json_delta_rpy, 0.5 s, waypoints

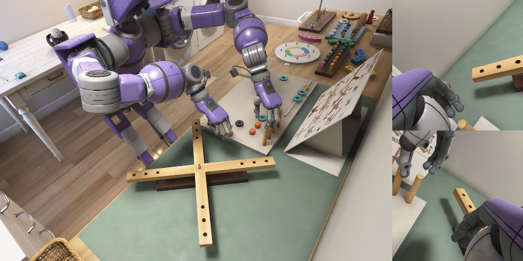R 509 -41 120, -1 0 -100, 99 -13 -1, 45, tips 15 17 124, 24 77 125, 7 77 125, -10 40 66. L 622 75 135, -4 -5 -100, -92 40 1, 44, tips 15 -17 125, 23 -77 125, 6 -77 125, -10 -40 66. Base. Camera 876 -542 736, -49 52 -70, 79 61 -10

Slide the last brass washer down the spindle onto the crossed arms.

{"right": {"position": {"x": -1.1, "y": 119.8, "z": -28.4}, "rotation": {"roll": -0.2, "pitch": -0.6, "yaw": 21.7}, "thumb": {"thumb_x": 0.1, "thumb_y": -0.8, "thumb_z": 0.0}, "index": {"index_x": 0.0, "index_y": -0.4, "index_z": 0.0}, "middle": {"middle_x": -0.1, "middle_y": -0.3, "middle_z": -0.1}, "ring": {"ring_x": 0.0, "ring_y": 0.3, "ring_z": -0.2}}, "left": {"position": {"x": 2.6, "y": 51.8, "z": 2.4}, "rotation": {"roll": 0.4, "pitch": 0.0, "yaw": 5.8}, "thumb": {"thumb_x": -0.1, "thumb_y": -0.3, "thumb_z": 0.0}, "index": {"index_x": 0.0, "index_y": -0.7, "index_z": 0.0}, "middle": {"middle_x": 0.0, "middle_y": 0.1, "middle_z": 0.0}, "ring": {"ring_x": 0.1, "ring_y": 0.4, "ring_z": -0.1}}, "base": {"forward": 0.0, "left": 0.1, "turn_left": 0.0}}
